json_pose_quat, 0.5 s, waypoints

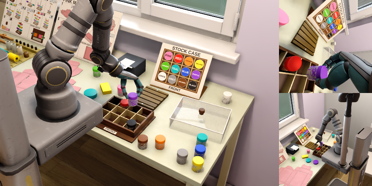R 380 -64 113, -20 -40 -89, 89 -46 0, 33, tips 13 15 104, 17 61 105, 3 61 105. Base. Camera -453 -742 894, 64 50 -58, 62 -78 2
{"arm": {"position": [0.380, -0.064, 0.113], "rotation": [0.121, 0.832, 0.505, -0.195], "gripper": 0.033, "thumb": [0.013, 0.015, 0.104], "index": [0.017, 0.061, 0.105], "middle": [0.003, 0.061, 0.105]}, "base": [0.000, 0.000, 0.000]}

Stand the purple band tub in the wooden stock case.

{"arm": {"position": [0.354, -0.120, 0.085], "rotation": [0.083, 0.909, 0.347, -0.217], "gripper": 0.018, "thumb": [0.014, 0.029, 0.101], "index": [0.017, 0.052, 0.103], "middle": [0.004, 0.056, 0.104]}}
